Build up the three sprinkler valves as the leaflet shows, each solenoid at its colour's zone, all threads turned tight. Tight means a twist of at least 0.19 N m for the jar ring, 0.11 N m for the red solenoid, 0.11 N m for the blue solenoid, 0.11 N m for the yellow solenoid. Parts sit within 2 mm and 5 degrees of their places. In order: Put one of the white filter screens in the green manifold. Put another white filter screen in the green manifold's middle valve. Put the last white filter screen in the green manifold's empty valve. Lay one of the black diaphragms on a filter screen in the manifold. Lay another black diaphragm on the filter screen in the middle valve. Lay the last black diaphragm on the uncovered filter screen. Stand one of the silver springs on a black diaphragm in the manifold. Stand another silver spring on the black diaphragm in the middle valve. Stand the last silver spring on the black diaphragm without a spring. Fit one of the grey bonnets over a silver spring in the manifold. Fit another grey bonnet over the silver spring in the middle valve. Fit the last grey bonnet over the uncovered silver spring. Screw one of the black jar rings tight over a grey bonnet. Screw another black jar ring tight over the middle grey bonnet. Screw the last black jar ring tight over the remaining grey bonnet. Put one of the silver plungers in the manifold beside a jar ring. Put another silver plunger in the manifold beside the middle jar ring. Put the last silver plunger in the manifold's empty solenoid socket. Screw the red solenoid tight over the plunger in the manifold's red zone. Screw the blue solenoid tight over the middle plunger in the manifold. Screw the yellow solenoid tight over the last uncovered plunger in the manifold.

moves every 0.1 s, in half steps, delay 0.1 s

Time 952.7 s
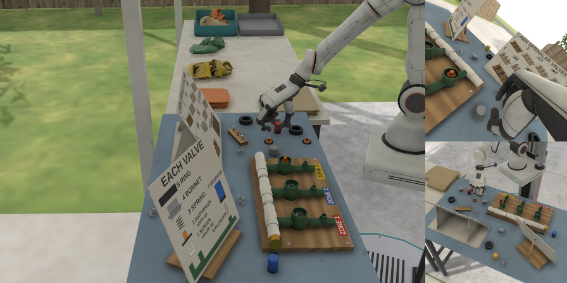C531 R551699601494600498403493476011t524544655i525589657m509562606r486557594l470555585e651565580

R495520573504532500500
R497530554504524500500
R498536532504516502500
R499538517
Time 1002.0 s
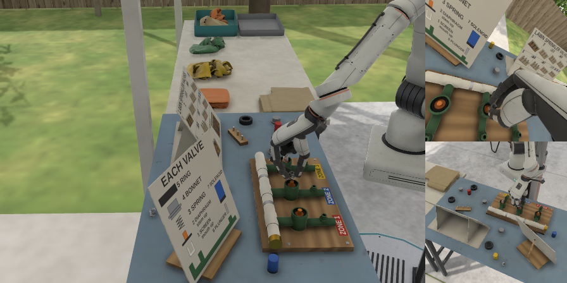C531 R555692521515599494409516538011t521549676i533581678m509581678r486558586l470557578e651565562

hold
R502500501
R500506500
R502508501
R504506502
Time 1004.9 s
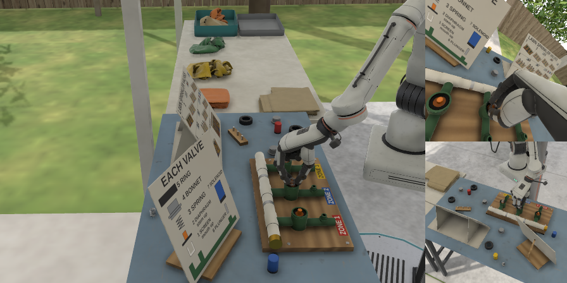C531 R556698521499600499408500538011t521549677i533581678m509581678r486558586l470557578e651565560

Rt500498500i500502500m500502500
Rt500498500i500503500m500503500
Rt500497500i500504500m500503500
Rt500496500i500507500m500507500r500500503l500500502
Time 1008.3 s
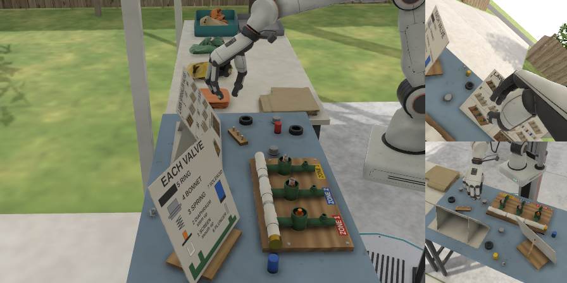C531 R505647579500600500402500481029t521542677i533591678m509591678r486557594l470556584e637569576

R431474580501478503500
R440476571501480503500
R455480554499484502500
R471486537499490502500
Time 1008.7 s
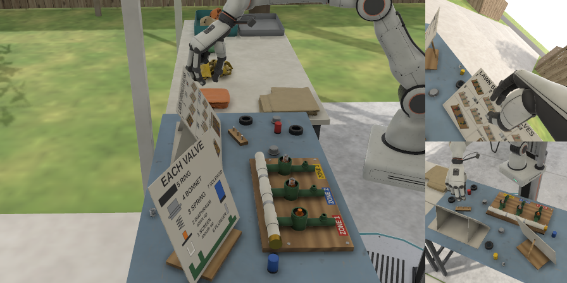C531 R489642597500600501407500464029t521542677i533591678m509591678r486557594l470556584e618579585

R486492520
hold
hold
R503498499
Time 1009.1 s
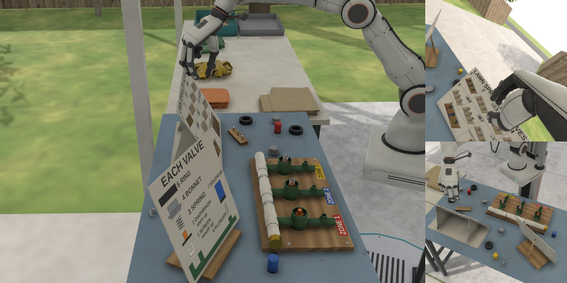C531 R485640602500600500408500460029t521542677i533591678m509591678r486557594l470556584e611585589

hold
B502502504
B510509516
B520519532
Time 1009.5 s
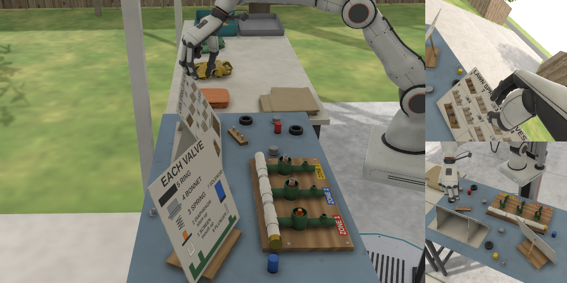C531 R484640602500600500408500460029t521542677i533591678m509591678r486557594l470556584e611585589

B529529547
B534536559
B537539565
B538540567
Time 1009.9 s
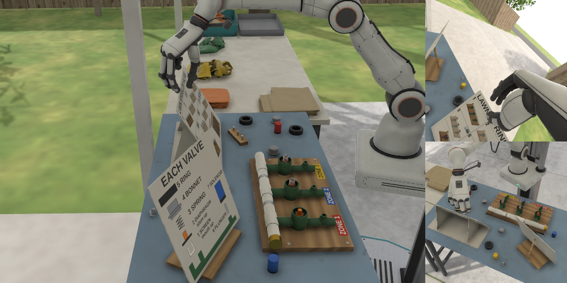C531 R466640569499600500414499448029t521542677i533591678m509591678r486557594l470556584e594585573

B536538564
B532533556
B525526544
B516516528
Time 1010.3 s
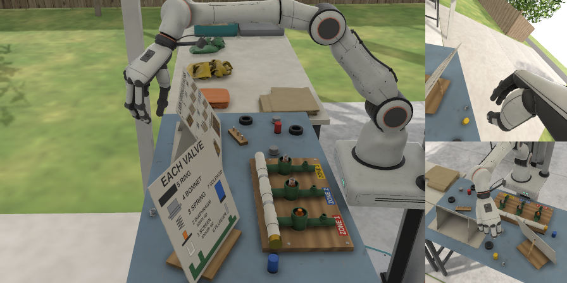C531 R449640518500600501426500433029t521542677i533591678m509591678r486557594l470556584e574585547

B507506512
hold
hold
hold
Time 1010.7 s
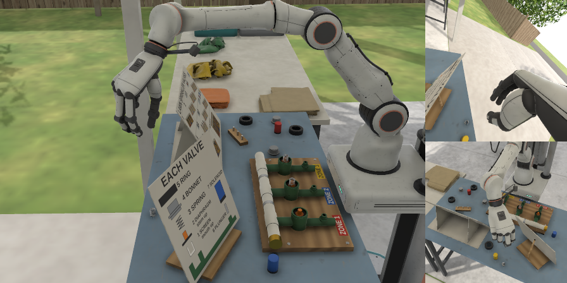C531 R447640506500600501429500429029t521542677i533591678m509591678r486557594l470556584e570585540

hold
hold
hold
R503512504500494500500
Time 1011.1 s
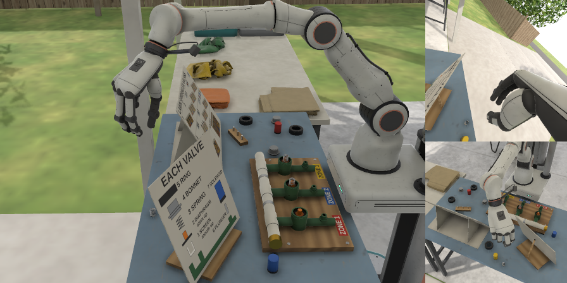C531 R447640505500600500429500429029t521542677i533591678m509591678r486557594l470556584e569585540

R503528504500488500500
R503550504500478500500
R503566504500470500500
R502576505500462500500
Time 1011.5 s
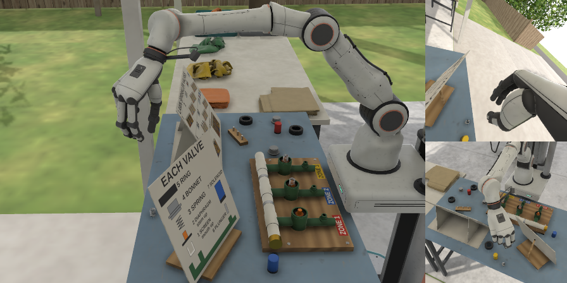C531 R447646506500600501436500423029t521542677i533591678m509591678r486557594l470556584e567587540

R503578504498454499500
R503576504498452499500
R503578504498452499500
R503580504498456499500
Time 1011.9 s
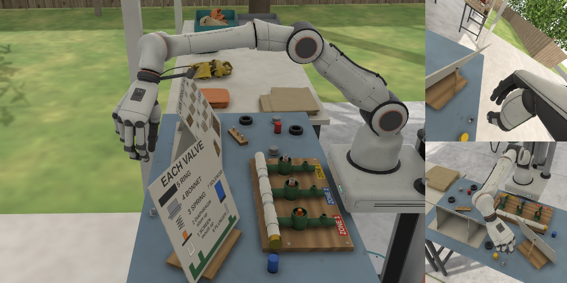C531 R447663506499600501465500406029t521542677i533591678m509591678r486557594l470556584e557597542

R503588504498458499500
R504594502501466498500
R504598502501476498500
R504590500500486500500
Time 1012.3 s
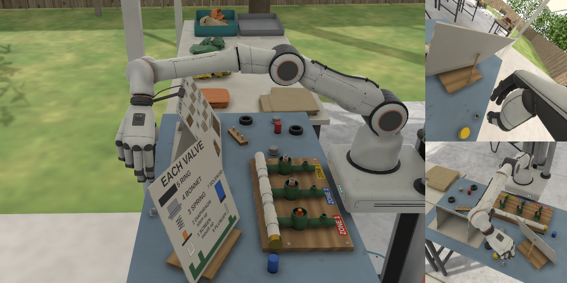C531 R447683507499600500495500400029t521542677i533591678m509591678r486557594l470556584e547614542

R504580502500492500500
R502566501
R501554503
R502536501
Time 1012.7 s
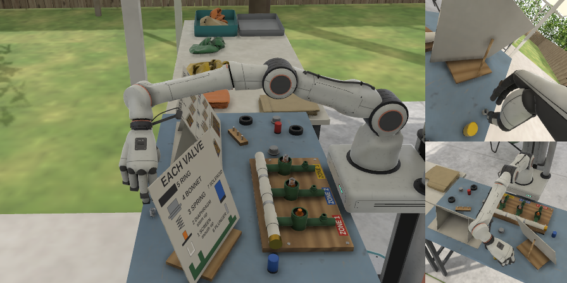C531 R447701507500600501503501400029t521542677i533591678m509591678r486557594l470556584e543623542

R504522502
R502510501
hold
hold
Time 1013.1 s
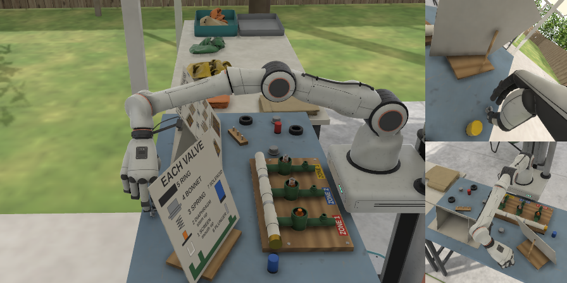C531 R447707507500600501503501400029t521542677i533591678m509591678r486557594l470556584e543625542

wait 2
R504498502
R504498500
R504496500
hold
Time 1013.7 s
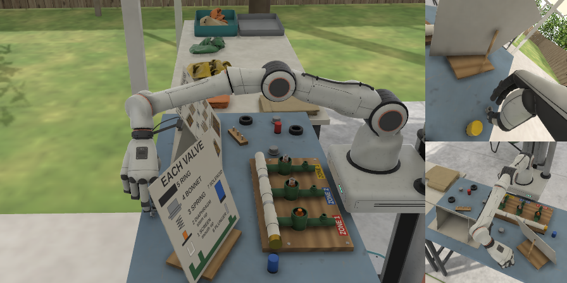C531 R447707506500600501503501400029t521542677i533591678m509591678r486557594l470556584e543625542

hold
R502498501
R502500501
R500510500
R500520500
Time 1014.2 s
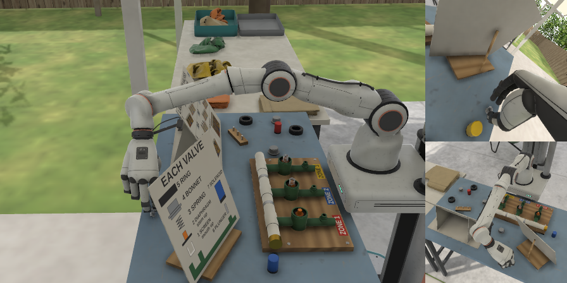C531 R447707506499600501503501400029t521542677i533591678m509591678r486557594l470556584e543624542

R500526500
R502524501
R502518501
R502512501
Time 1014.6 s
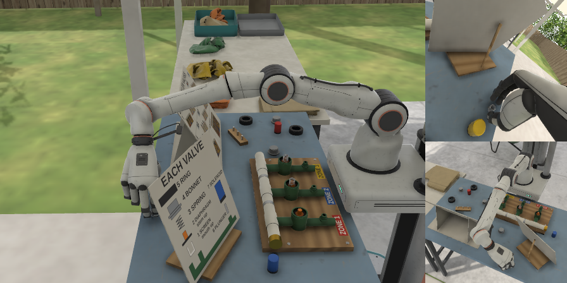C531 R447713506500600501503501400029t521542677i533591678m509591678r486557594l470556584e542627542

hold
hold
hold
Rt500506500i500494500m500494500
hold
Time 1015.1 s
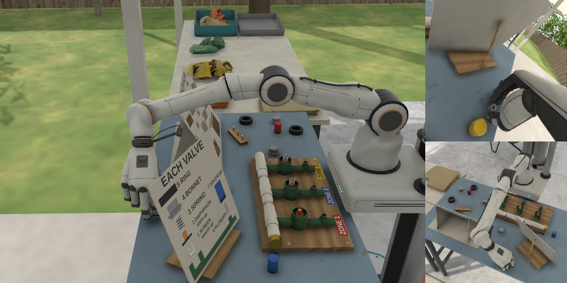C531 R446714506500600501503501400029t521542677i533591678m509591678r486557594l470556584e542628542

Ri500494500m500494500
R504498502t500505500i500494500m500494500
Rt500505500i500494500m500494500
Rt500505500i500493500m500494500
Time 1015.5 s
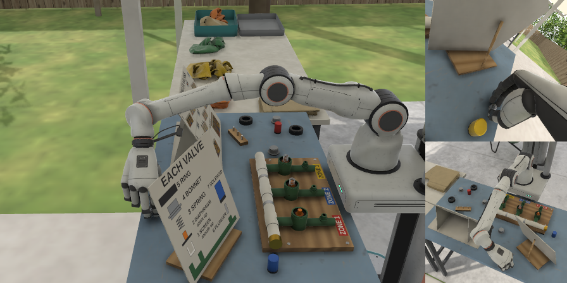C531 R446714506500600501503501400015t522548677i533584679m509584679r486557594l470556584e542628542

Rt500502499i500498499m500498499
Rt500505498i500498499m500497498r499501498l501500499
Rr500501496l501501497
Rr500500496l501500496
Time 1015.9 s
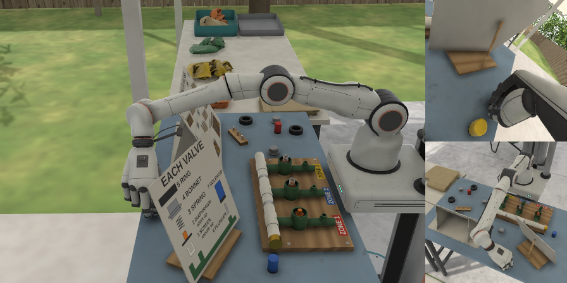C531 R447714506499600501503501400011t522549677i534581678m509581679r486557593l470556584e542628542

Rr500500496l500500496
hold
Rr500501497l500501498
R502490501
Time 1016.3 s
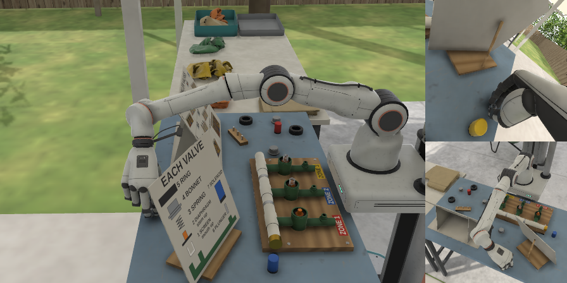C531 R447714506499600501503501400010t522550677i534581678m509581678r486557588l470556579e542628542

R502474501
R506450505
R512428512500502500500
R523416526500506500500
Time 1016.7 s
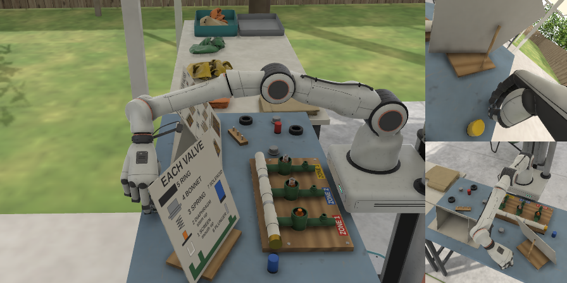C531 R447709506499600501503501400010t522550677i534581678m509581678r486558587l470557578e543625542

R540416541503508499500
R557426553503510499500
R573440561503508499500
R588456566504504497500
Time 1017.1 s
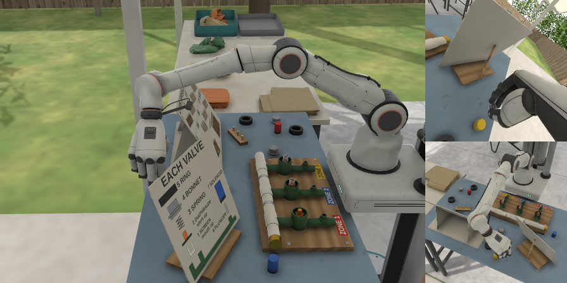C531 R454692514499600502497502400010t522550677i534581678m509581678r486558587l470557578e552605545

R600470560504498497500
R606480552505492498500
R610486543506488496500
R614488530507484494500
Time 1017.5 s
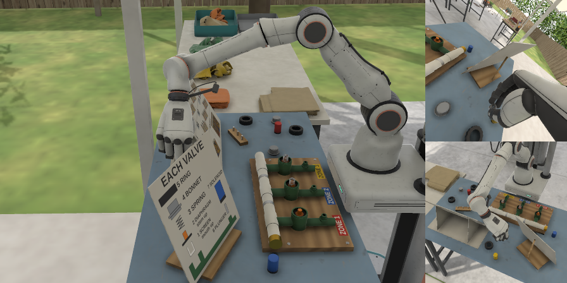C531 R475685527497600504497504400010t522550677i534581678m509581678r486558587l470557578e569585549

R617490520506482496500
R617486504506484496500
R617478486506486496500
R610470468507490494500
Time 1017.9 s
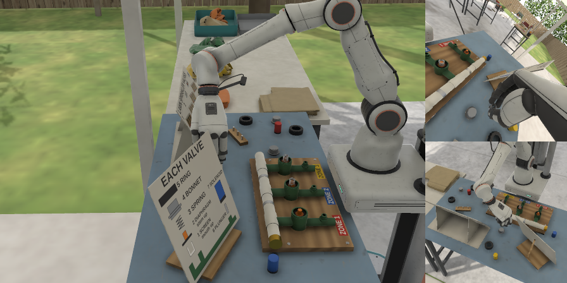C531 R500683532496600508508509401010t522550677i534581678m509581678r486558587l470557578e587573548

R605468450507492494500
R599472436504492495500
R593480424504492497500
R589488418504492497500
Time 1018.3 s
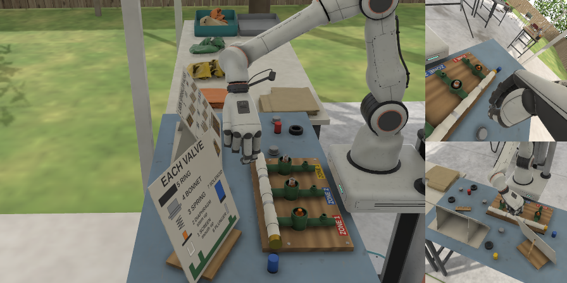C531 R522677522496599513515513402010t522550677i534581678m509581678r486558587l470557578e608566544

R587498413504490497500
R585510414501488498500
R582522415499486497500
R576530419499486497500
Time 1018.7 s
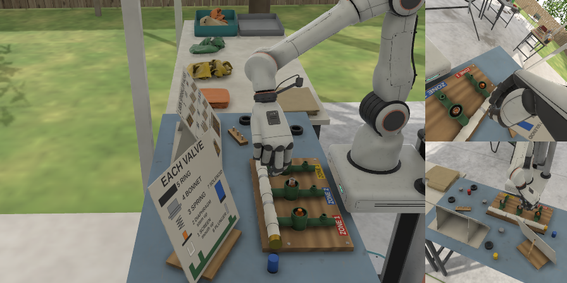C531 R540676504495599516522517404010t522550677i534581678m509581678r486558587l470557578e623564542

R565538429498488499500
R551544442498490499500
R536546462
R522544477496496498500
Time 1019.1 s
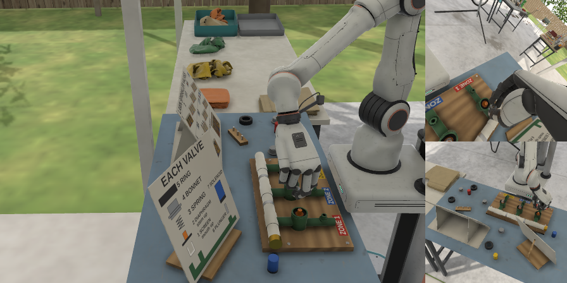C531 R554684489494598517530519406010t522550677i534581678m509581678r486558587l470557578e625563542

R511534492
R503522499t501504499i499497499r499501499
R500510500
hold
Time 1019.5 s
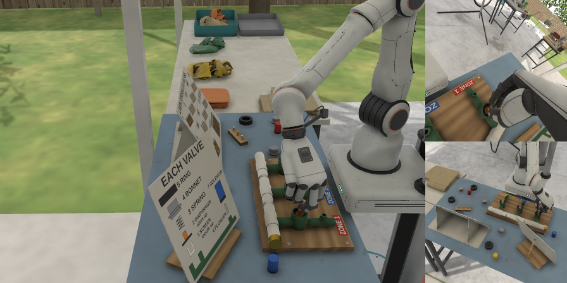C531 R557692485494598517532518407010t522550677i534581678m509581678r486558586l470557578e621564540

hold
hold
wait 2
R499500502
hold
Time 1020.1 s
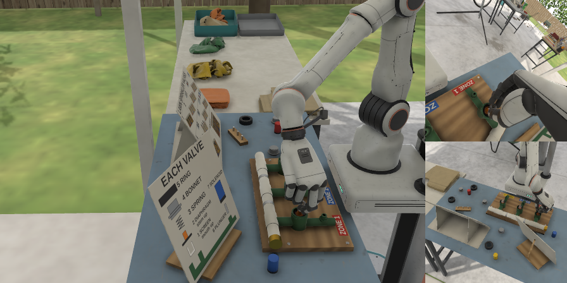C531 R557693485494599516532517407010t522549677i534581678m509581678r486558586l469557578e621564540

hold
hold
R501504503
R498508504
R498508504
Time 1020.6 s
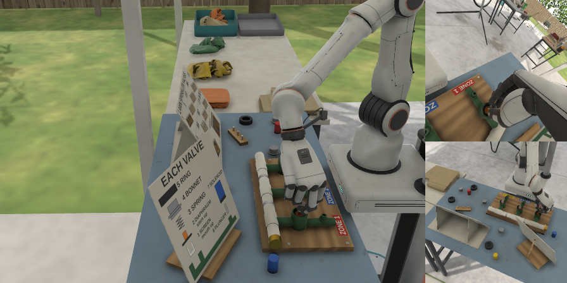C531 R557693485494599516532517407010t522549677i534581678m509581678r486558586l469557578e620564540

R500504504
R501504507497500501500
R498504508494500499500
hold
